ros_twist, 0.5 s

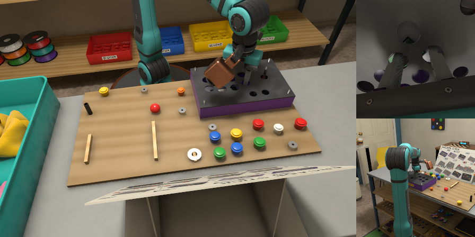R 588 126 68, 0 0 -100, 81 59 0, 40. Camera 1074 -308 610, -61 25 -75, 45 89 -6

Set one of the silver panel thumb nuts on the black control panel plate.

twist: {linear: {x: 0.004, y: 0.001, z: 0.050}, angular: {x: 0.01, y: 0.00, z: 0.07}}
gripper: {position: 0.040}
